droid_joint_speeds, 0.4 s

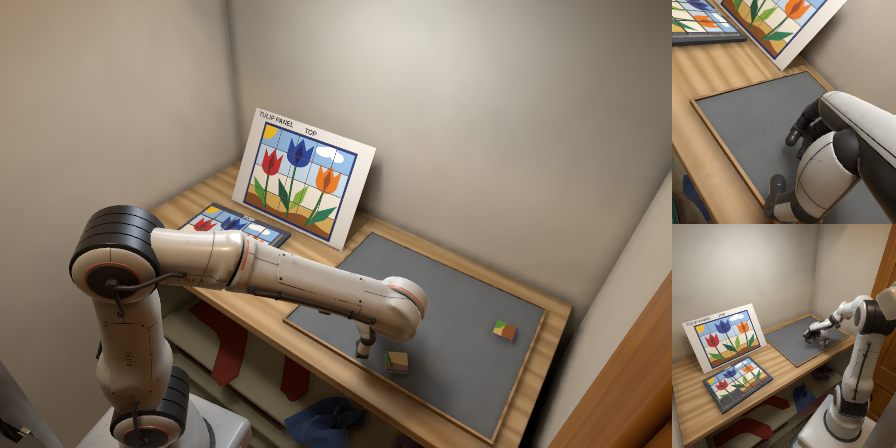R joints 59 0 118 22 75 -113, 397 -272 50, -1 11 -99, 97 26 2, 30, tips 23 30 157, 23 102 159, 9 62 105, -14 57 94, -31 56 85. Torso joints 357. Base. Camera -213 -435 858, 73 28 -62, 39 -92 4

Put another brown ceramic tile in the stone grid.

[0.23, 0.41, -0.44, -0.17, 0.29, -0.32, 0.78, 0.000, 0.000, 0.000, 0.000, 0.000, 0.000, 0.000, 0.000, 0.000, 0.000, 0.000, 0.000, 0.000, 0.000, 0.000, 0.000, 0.000, 0.000, 0.000]
